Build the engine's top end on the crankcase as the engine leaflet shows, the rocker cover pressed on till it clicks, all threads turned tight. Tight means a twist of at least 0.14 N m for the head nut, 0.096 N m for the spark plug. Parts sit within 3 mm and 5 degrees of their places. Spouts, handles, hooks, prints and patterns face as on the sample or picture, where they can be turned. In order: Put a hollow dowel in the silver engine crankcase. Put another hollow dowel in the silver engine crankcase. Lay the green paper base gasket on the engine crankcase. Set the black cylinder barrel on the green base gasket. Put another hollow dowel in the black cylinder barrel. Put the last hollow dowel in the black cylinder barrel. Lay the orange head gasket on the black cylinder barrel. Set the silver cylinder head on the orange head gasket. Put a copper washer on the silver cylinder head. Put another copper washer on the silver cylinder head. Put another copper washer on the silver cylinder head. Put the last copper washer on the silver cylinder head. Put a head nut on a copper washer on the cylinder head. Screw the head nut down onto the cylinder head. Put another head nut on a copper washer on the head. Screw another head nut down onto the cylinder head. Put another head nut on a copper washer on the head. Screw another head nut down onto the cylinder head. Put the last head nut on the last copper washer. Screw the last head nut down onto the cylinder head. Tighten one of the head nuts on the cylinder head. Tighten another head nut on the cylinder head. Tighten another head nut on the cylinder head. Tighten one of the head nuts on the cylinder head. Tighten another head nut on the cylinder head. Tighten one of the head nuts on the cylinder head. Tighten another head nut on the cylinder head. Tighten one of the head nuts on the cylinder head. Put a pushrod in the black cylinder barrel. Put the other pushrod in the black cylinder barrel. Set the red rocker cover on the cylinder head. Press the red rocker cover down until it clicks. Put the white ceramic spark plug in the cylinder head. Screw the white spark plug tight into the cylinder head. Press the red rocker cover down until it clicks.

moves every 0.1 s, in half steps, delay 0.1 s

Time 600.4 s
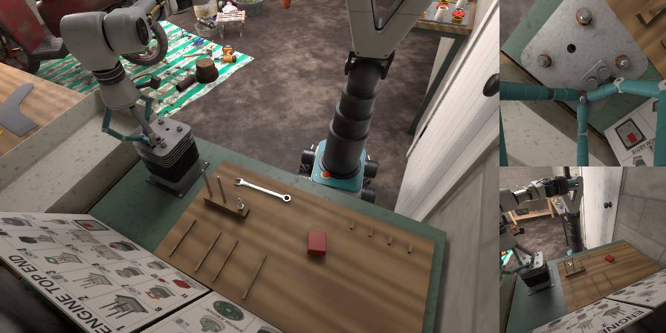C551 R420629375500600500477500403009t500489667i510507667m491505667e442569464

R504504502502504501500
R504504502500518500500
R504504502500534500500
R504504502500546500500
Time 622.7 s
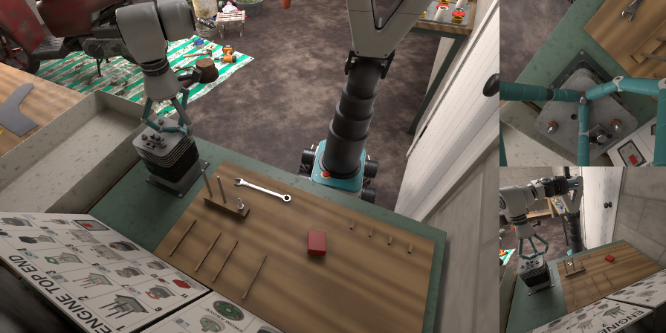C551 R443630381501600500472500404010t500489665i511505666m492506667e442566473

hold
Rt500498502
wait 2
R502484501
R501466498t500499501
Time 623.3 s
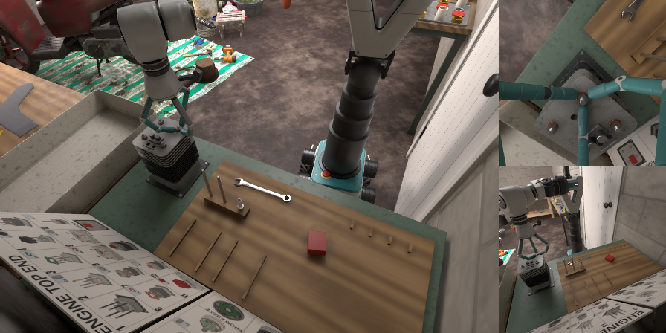C551 R443630381500600500472500404017t500486666i513507667m487508667e442566473

R495446484499492502500e498492483
R487436468499480502500
R477448449500468500500
R470472437500462500500
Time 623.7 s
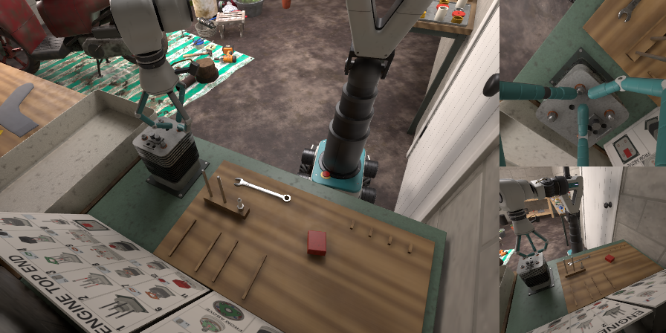C551 R442623379500600500475500403017t500485667i513507667m487508667e442566470

R468508436500462500500
R473538443499466502500
R483552464499476502500
R491552482
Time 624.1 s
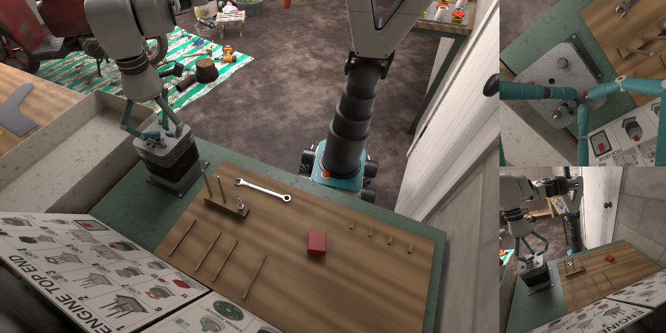C551 R437623369501600500496500400017t500485667i513507667m487508667e442569459

R498534495
hold
hold
hold
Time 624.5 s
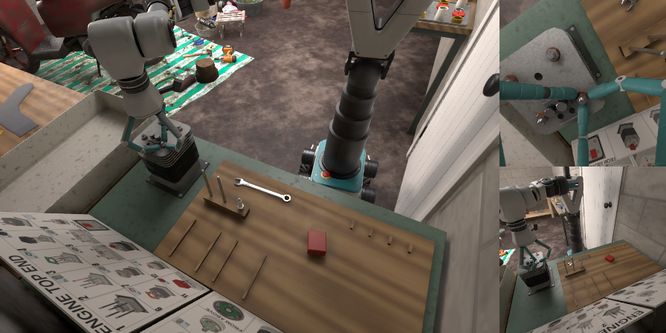C551 R435630367500600500501500400017t500485667i513507667m487508667e442571458

Rt500502500i498499500m502498500
Rt500504500i496498500m504497500
Rt500504500
Rt500504500i496498500m504498500
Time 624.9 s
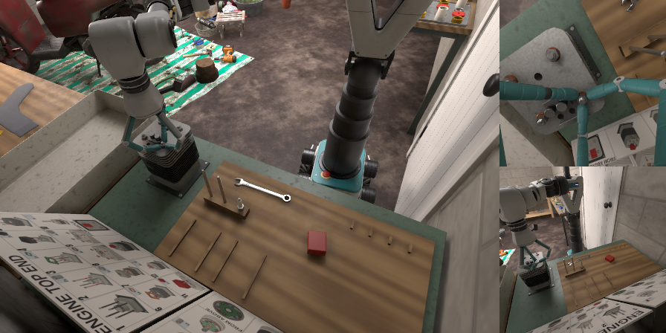C551 R435630367500600500501500400012t500487667i511506667m489506667e442571458

Rt500503499i496498498m504498498
Rt500509494i489494493m512493493
Rt500501500i499499500m502499499
Rt500506497i492495496m508495495
Rt500510495i485491491m515491489
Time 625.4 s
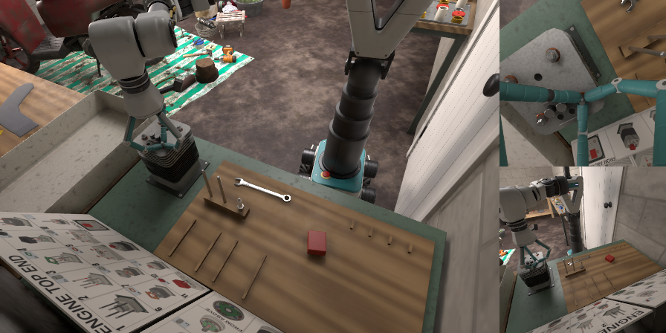C551 R435629367500600500501500400006t500492664i508505666m492505668e442571458

Rt500514492i481489487m518489486
R502502501500504500500m519489485
R501504498499522502500i482489490
R501504498499542502500i485491493
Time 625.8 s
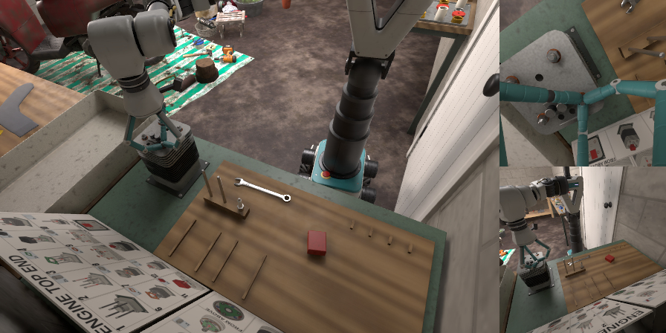C551 R436629367501600500501500400004t500493662i505504662m491506669e442571457

R501504498499558502500
R500504500499564502500m520488483
R500504500500548500500
Rm519487484
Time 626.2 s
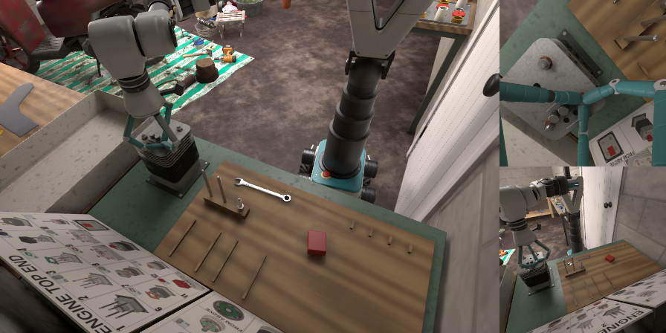C551 R436629367500600500476500403004t500493662i506503662m492506669e442572457

R500504500499514502500
Rm519486483
R500504500499504502500i484493493
hold
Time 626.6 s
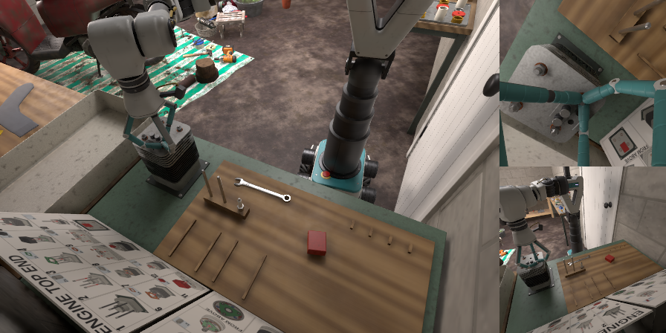C551 R436629367500600500464500407004t500493662i506503662m492507669e442572457

Rm518485483
hold
Rt500506497i491496497m510492492
Rt500501500i499500500m501500500
Rt500499500i500500501m500501500
Rt500498500i501501500m499501500
Rt500498500i501501500m498501500
Rt500498500i502502501m499501501
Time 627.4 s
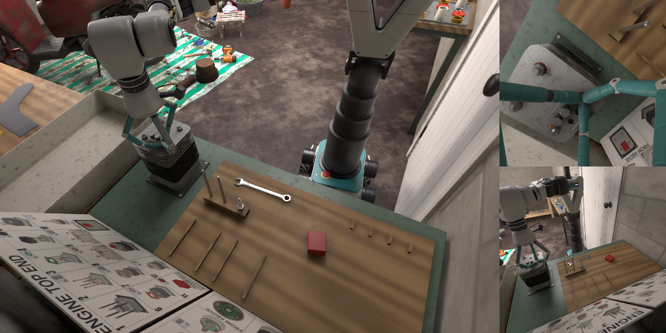C551 R435629367500600500464500407007t500491662i507503662m490508669e442572457

Rt500498500
Rt500499500
Rt500498503i503502504m497501500
Rt500498504i504503505m497500499
Rt500497504
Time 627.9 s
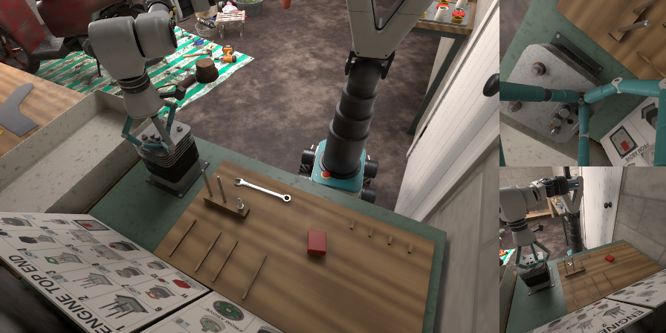C551 R435629367500600500464500407011t500488663i509504663m489508669e442572457

Ri502502502m499499499
hold
Rt500499501i501501501
R504498502500498500500
R502498501500492500500
R502498501500486500500
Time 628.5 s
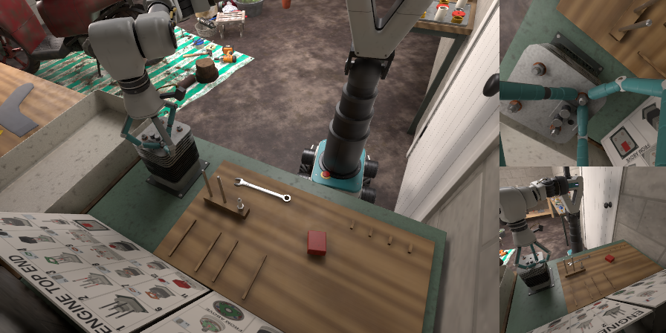C551 R435630367500600500464500407017t500485667i513508667m487508667e442572457

hold
R502500501500492500500
hold
hold
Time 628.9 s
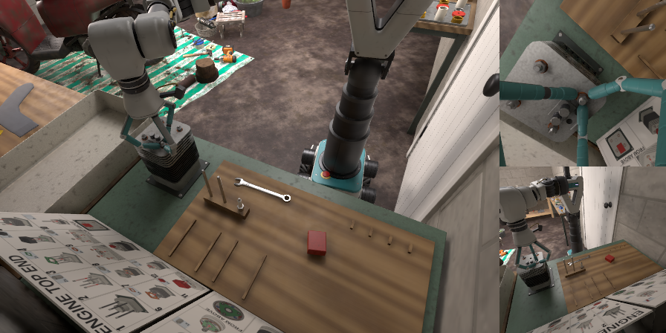C551 R435630367500600500469500405018t500485667i513508667m487508667e442572457

hold
Rt500502500i498499500m502499500
Rt500504500i496498500m504498500
hold
Rt500504501i496497501m504498501
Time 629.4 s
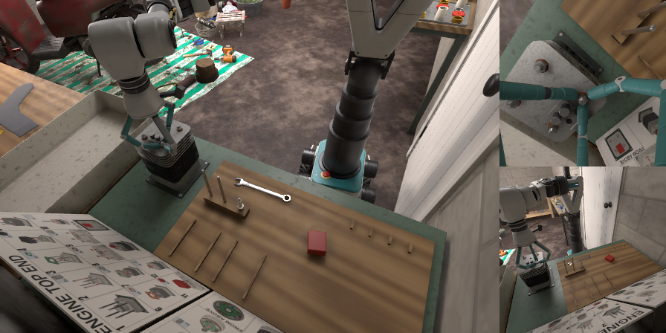C551 R435630367500600500470500405014t500487667i511507667m488507667e442572457

Rt500502499i497498498m503498498
Rt500508495i490494494m511494494
Rt500501499i498499499m502499499
Rt500506498i492495496m508495496
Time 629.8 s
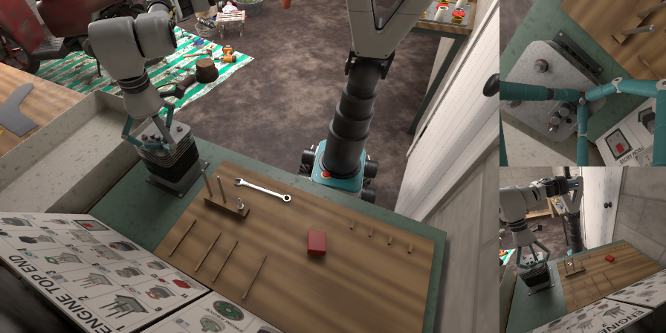C551 R435629367500600500470500405008t500490666i509505667m490506667e442572457

Rt500510494i485492491m514492491
Rt500513492i482490488m518489488
R503504499500502500500
R501504498500514500500
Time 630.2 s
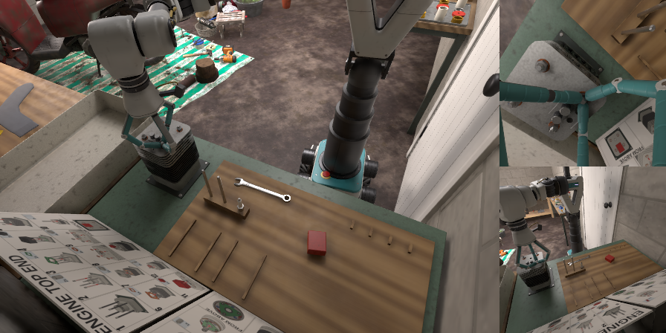C551 R435629367500600500470500405007t500493663i509506668m490506667e442572457

R503506499500526500500m519489488
R503506499500538500500i481489486
R503506499500540500500m518489489
R503506499500530500500
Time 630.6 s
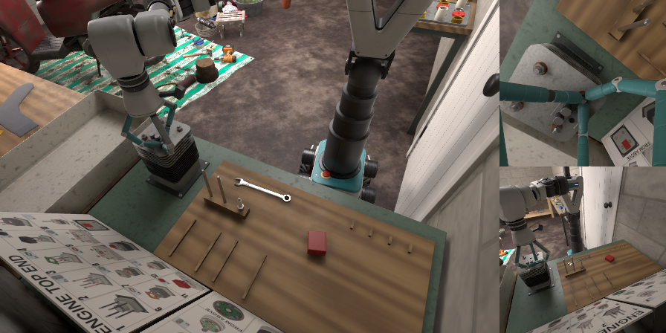C551 R435629367500600500460500408007t500492663i509505668m491506666e442572457

R503506499500518500500m517488489
hold
hold
hold
